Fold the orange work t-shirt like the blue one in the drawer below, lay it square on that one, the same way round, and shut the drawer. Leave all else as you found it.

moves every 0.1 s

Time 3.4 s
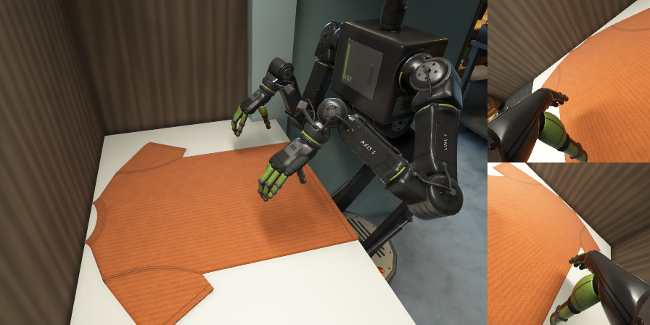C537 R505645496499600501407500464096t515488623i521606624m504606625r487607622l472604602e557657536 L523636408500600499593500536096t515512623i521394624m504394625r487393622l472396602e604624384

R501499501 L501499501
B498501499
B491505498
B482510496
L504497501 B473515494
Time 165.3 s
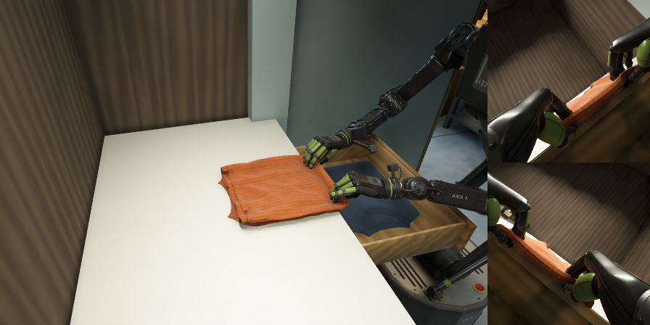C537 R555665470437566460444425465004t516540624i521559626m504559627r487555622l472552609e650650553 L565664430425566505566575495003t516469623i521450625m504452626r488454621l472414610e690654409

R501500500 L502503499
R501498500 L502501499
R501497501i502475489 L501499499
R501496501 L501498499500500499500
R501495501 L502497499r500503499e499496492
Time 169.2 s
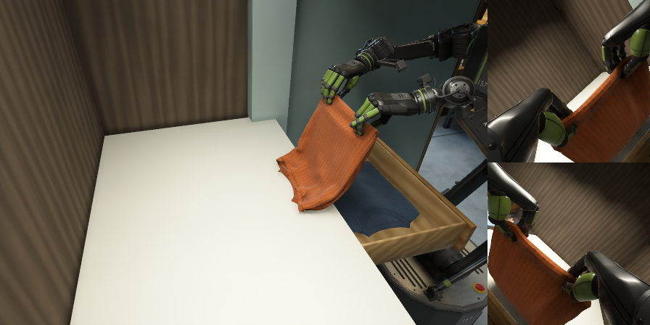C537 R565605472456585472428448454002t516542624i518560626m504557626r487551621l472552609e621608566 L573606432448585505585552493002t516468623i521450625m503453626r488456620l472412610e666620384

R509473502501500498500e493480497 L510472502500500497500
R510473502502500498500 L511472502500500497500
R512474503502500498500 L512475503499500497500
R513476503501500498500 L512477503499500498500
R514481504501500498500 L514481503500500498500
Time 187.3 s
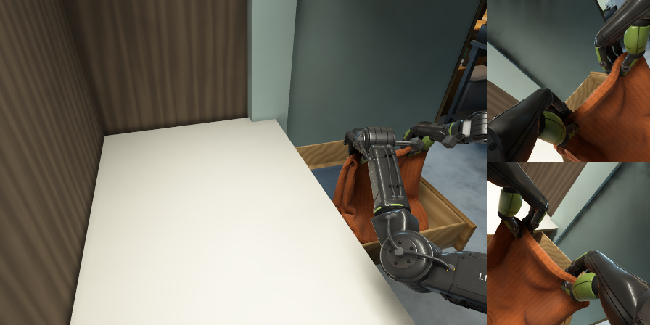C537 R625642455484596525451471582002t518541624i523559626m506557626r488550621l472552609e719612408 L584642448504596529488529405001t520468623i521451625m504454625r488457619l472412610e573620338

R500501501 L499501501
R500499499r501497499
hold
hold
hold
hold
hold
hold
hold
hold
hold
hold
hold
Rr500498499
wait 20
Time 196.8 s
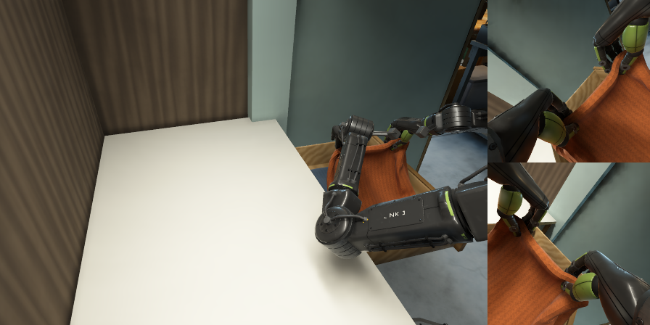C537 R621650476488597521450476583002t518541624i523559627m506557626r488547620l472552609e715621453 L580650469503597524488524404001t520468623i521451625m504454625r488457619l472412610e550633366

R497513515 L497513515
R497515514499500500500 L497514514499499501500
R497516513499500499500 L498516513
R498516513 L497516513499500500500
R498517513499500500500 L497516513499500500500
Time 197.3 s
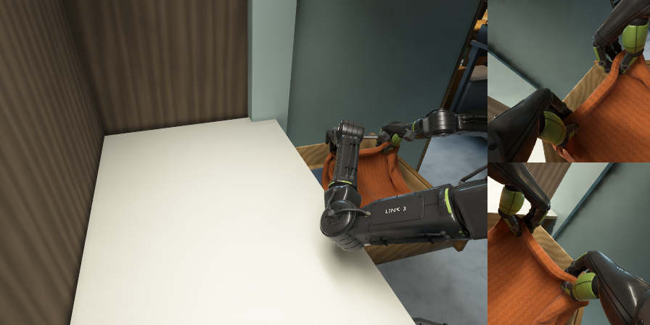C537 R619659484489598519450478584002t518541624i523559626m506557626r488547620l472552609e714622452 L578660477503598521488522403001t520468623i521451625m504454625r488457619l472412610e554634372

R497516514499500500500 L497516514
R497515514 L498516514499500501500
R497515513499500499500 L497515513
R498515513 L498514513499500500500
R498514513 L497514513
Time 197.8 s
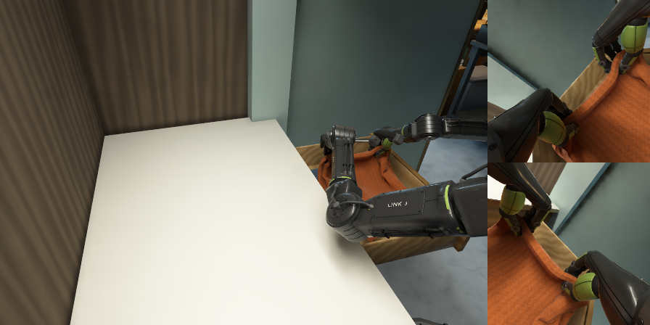C537 R618669492490598517449480584002t518541624i523559626m506557626r488547620l472552609e711624451 L577669485503598519488519403001t520468623i521451625m504454625r488457619l472412610e558633378

R497515513500500500500e493500501 L497515513
R497515513499500500500 L498515512499500501500
R497514513 L497514512
R498513511500500499500 L498513512
R498512510500500499500 L498512510
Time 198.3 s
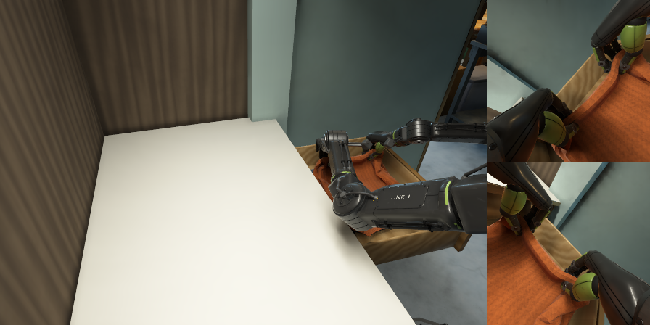C537 R616678499491598515449482584002t518541624i523559626m506557626r488547620l472552609e707625451 L575678492502598518488518402001t520468623i521451625m504454625r488457619l472412610e564632385

R498510508 L498509508499500500500
R499507506 L499507506
R499505504500500500500 L499506504
R500502502
hold
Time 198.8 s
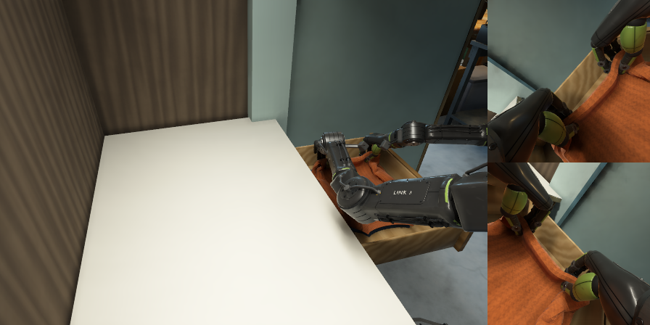C537 R615681502491598515449483584002t518541624i523559627m506557626r488547620l472552609e704626451 L574681495502599517487517402000t520468623i521451625m504454625r488457619l472412610e567631389

hold
hold
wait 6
R501494496 L501494496
R501489492 L501489492501500500500
R502484488501500501500 L501484487
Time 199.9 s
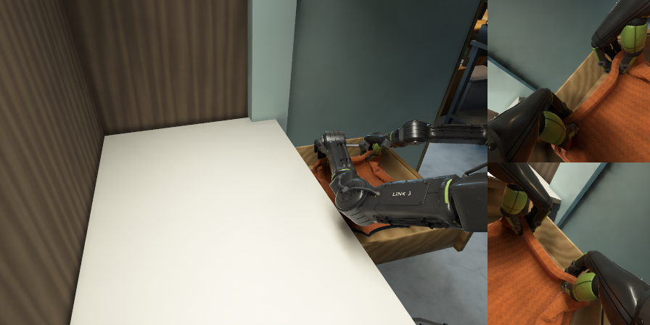C537 R616679501491598515449482584002t518541624i523559626m506557626r488547620l472552609e705625451 L574679494502598518488518402000t520468623i521451625m504454625r488457619l472412610e565631387

R502481484 L502481484501500500500
R503480483501500500500 L503479483502500500500
R503479482501500500500 L503479482
R503479482501500501500e507495502 L502479481501500499500
R503479482501500501500e506495503 L502479481
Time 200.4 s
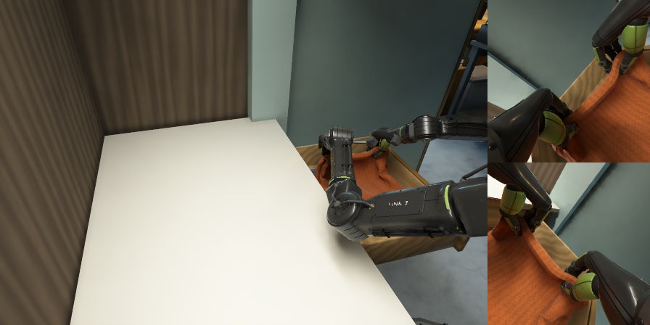C537 R617669492489598518450480584002t518541624i523559626m506557626r488547620l472552609e710624452 L576668485502598521488521403000t520468623i521451625m504454625r488457619l472412610e558634377

R502479481502500501500e504496502 L502480481501500500500
R503480481 L502480481502500500500
R503480481501500501500 L502480480
R502481480501500501500 L502480480501500500500
R503482480501500500500 L503481481502500500500
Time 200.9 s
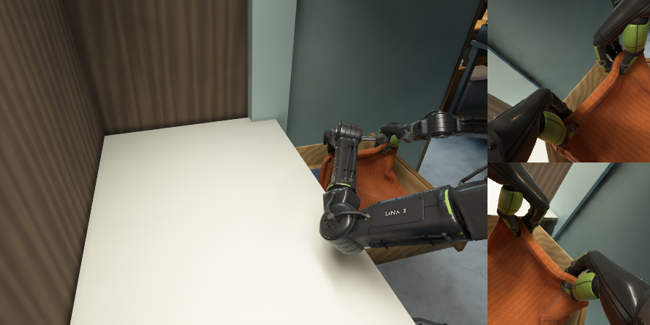C537 R618658482487597520450476583002t518541624i523559627m506557626r488547620l472552609e713623452 L577658475502597524488524404000t520468623i521451625m504454625r488457619l472412610e553634369

R503482482501500500500 L503482482
R502485485501500501500 L502485485501501499500
R502489489501500501500 L501490488
R501494494 L501495493500500500500
hold
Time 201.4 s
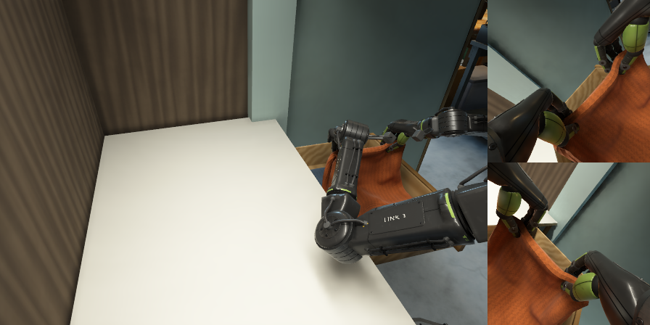C537 R619651475486597522450474583002t518541624i523559627m506557626r488547620l472552609e713622452 L578652468503597526488526404000t520468623i521451625m504454625r488457619l472412610e550634364

hold
hold
R501499499
hold
hold
R500502501 L500500502
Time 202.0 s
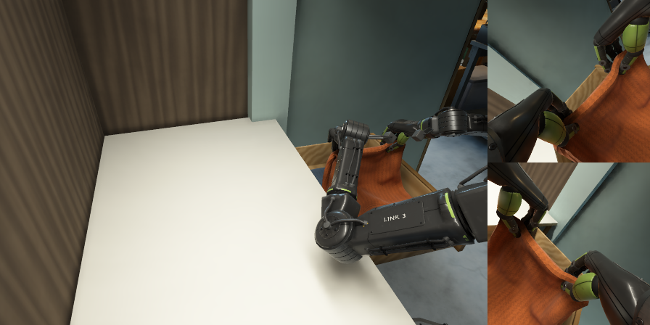C537 R619651475486597522450474583002t518541624i523559627m506557626r488547620l472552609e713622452 L578652468503597526488526404000t520468623i521451625m504454625r488457619l472412610e550634364

R499504504 L499503505
R498507507500500499500 L498507507499500500500
R497509509499500499500 L497509509
R497511510 L497511510
R497511511e498499501 L497512511499500501500
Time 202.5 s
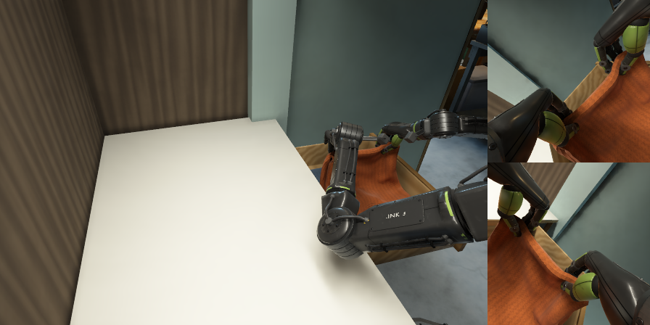C537 R617657480488597521450476583002t518541624i523559627m506557626r488547620l472552609e712623452 L576657473503597524488524404000t520468623i521451625m504454625r488457619l472412610e551634367

R497512511499500500500 L497512511
R497512512 L497511512499500500500
R497513511499500499500 L497512511
R498513511 L498512511499500500500
R498512511 L498513511
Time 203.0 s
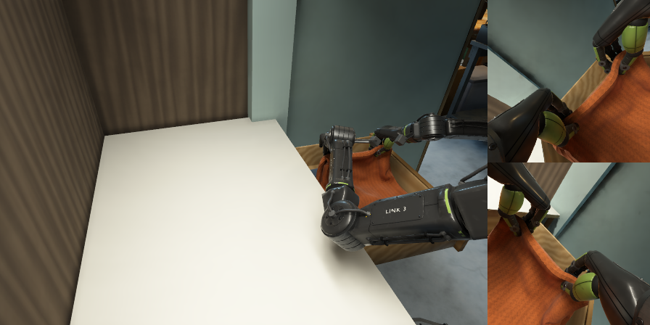C537 R615665487489597519450478584002t518541624i523559627m506557626r488547620l472552609e710624452 L574665480503598522488522403000t520468623i521451625m504454625r488457619l472412610e555634372

R498513511499500500500 L498512511
R497513510 L497512510499500501500
R498513510 L498513511
R498513511500500499500 L498513511499500500500
R498513511499500499500 L498513510
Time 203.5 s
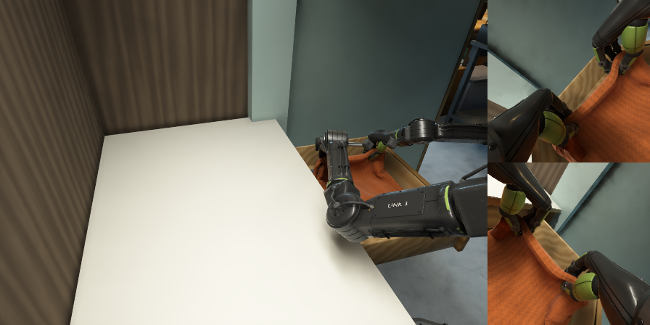C537 R614673493490598518449480584002t518541624i523559627m506557626r488547620l472552609e707625451 L573672486503598520487520403000t520468623i521451625m504454625r488457619l472412610e559634378

R498512509 L498512509499499501500
R499511508 L499511508
R499509507500500500500 L499508507
R499506505 L499506505500500500500
R500503502
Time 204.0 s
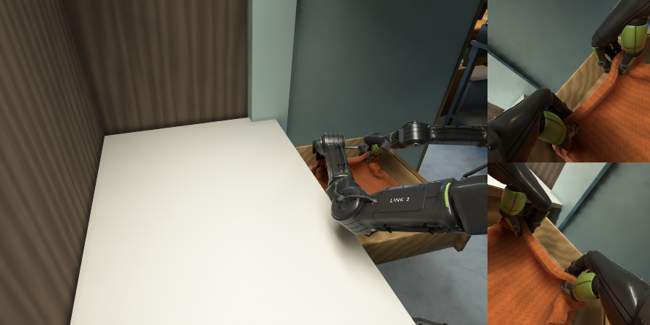C537 R613678497490598517449480584002t518541624i523559627m506557626r488547620l472552609e704627450 L572678490502598519488519403000t520468623i521451625m504454625r488457619l472412610e562633382

L500500500
hold
hold
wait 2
R500501502499500499500 L500501502
R499503506 L500503505499500500500
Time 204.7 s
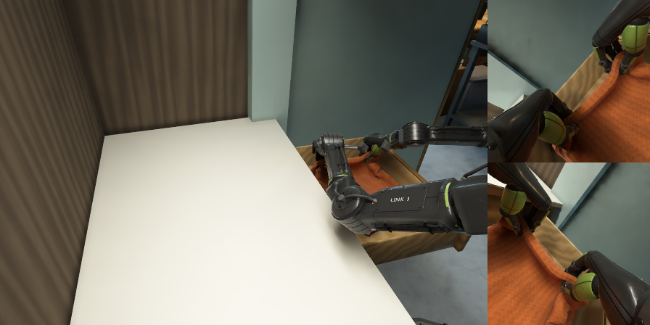C537 R613679498490598516449481584002t518541624i523559627m506557626r488547620l472552609e704627450 L572679491502598519488519403000t520468623i521451625m504454625r488457619l472412610e563633383

R499506508499500499500 L500506508498500500500
R500507509 L499508509498500501500
R500508508499500500500e493496502 L500508509498500501500
R500508508498500499500e492496502 L501508507
R500508508498500499500 L501508507499500500500
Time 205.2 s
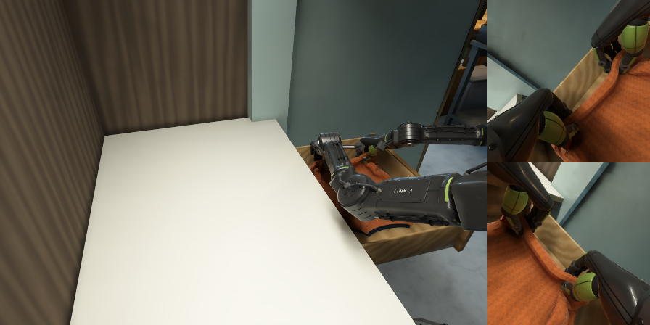C537 R613683503492599513449484585002t518541624i523559627m506557626r488547620l472552609e700625451 L571683496502599516488516402000t520468623i521451625m504455625r488457619l472412610e568629390

R501510506498500499500 L501510506498500500500
R501509505499500499500 L501508505498500501500
R502507504499500499500 L502506503498500501500
L501503500
R501501499
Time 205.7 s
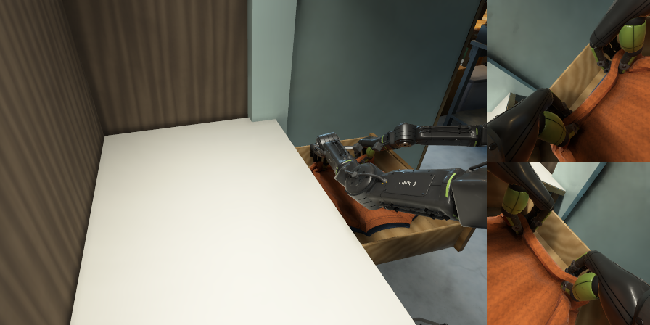C537 R613688505493599510449488585002t518541624i523559627m506557627r488547620l472552609e697626451 L572688499501599512488512402000t520468623i521451625m504455625r488457619l472412610e573626396

hold
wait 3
Rt502534481i497478490m499489494r500501500l500502501 L501499499t499469486i498520490m501506496r500497501l501500500
R500500500t500513493i497492496m499500497r500509501l497510502 L500499500t497485495i500503498m500492500r499490502l500504501
R500499501t497487500i498509499m499512499r499521502l499519501 L500498501t495505500i500481501m500479501r498477503l500509500
R500499501t497477501i498515499m499512499r500524502l501520499 Lt495513502i500476500m500476502r498471502l501510499
